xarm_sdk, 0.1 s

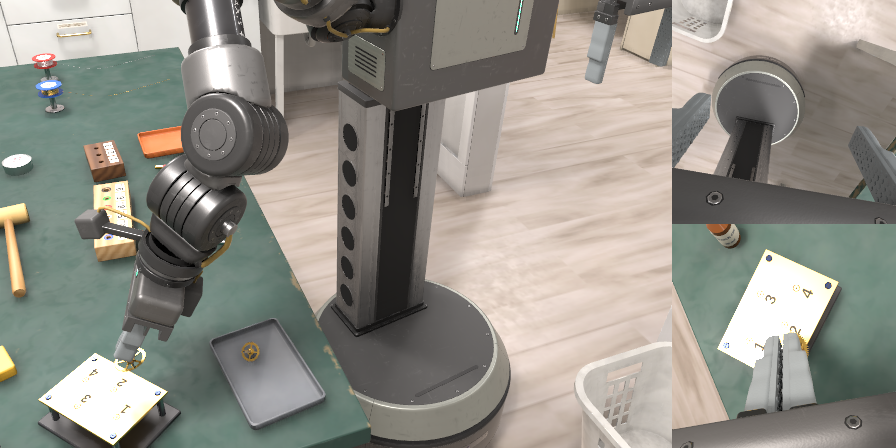R 384 -704 111, -17 -44 -88, -93 37 -1, 2. L 454 -50 344, 0 0 -100, 0 -100 0, 110. Camera 937 -759 634, -71 41 -57, 50 87 1
right.set_servo_cartesian([384.0, -703.9, 111.0, -179.3, -28.2, -112.3])
right.set_gripper_position(14)
left.set_servo_cartesian([454.0, -49.9, 343.9, -180.0, 0.0, 0.0])
left.set_gripper_position(850)

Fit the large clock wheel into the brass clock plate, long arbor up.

right.set_servo_cartesian([377.7, -724.4, 100.8, -179.5, -35.8, -110.1])
right.set_gripper_position(0)
left.set_servo_cartesian([454.3, -50.1, 343.8, -180.0, 0.0, 0.0])
